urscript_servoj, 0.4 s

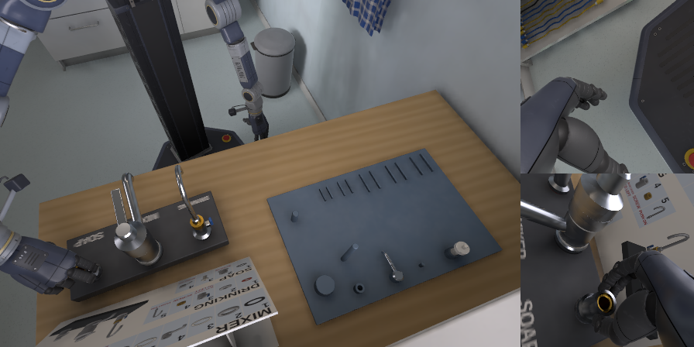R joints 79 53 -67 74 77 -75 -53, 480 -428 884, -1 0 -100, 81 59 -1, 26, tips 14 27 124, 23 68 125, 7 68 124, -9 40 59, -21 40 54. L joints -12 -19 14 37 23 -12 -24, 82 239 436, -49 0 -87, -87 0 49, 96, tips 15 12 123, 21 -106 124, 4 -106 125, -13 -107 122, -28 -104 102. Torso joints 605. Base. Camera 803 -199 1505, -42 28 -86, 57 82 0
servoj([1.3701, 0.9264, -1.1719, 1.2951, 1.3425, -1.3079, -0.9247]) # right
rq_move(186) # right
set_thumb([0.014, 0.027, 0.124]) # right
set_index([0.023, 0.068, 0.125]) # right
set_middle([0.007, 0.068, 0.124]) # right
set_ring([-0.009, 0.040, 0.059]) # right
set_little([-0.021, 0.040, 0.054]) # right
servoj([-0.2043, -0.3283, 0.2515, 0.6529, 0.4088, -0.2129, -0.4242]) # left
rq_move(0) # left
set_thumb([0.015, 0.012, 0.123]) # left
set_index([0.021, -0.106, 0.124]) # left
set_middle([0.004, -0.106, 0.125]) # left
set_ring([-0.013, -0.107, 0.122]) # left
set_little([-0.028, -0.104, 0.102]) # left
set_torso([0.605])
set_base([0.000, 0.000, 0.0000])

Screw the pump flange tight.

servoj([1.4612, 0.7125, -1.2326, 1.6510, 0.6273, -1.2104, 0.1092]) # right
rq_move(225) # right
set_thumb([0.017, 0.037, 0.122]) # right
set_index([0.022, 0.063, 0.124]) # right
set_middle([0.006, 0.063, 0.123]) # right
set_ring([-0.010, 0.041, 0.057]) # right
set_little([-0.021, 0.041, 0.052]) # right
servoj([-0.2037, -0.3268, 0.2524, 0.6517, 0.4073, -0.2138, -0.4242]) # left
set_base([0.000, 0.000, 0.0001])
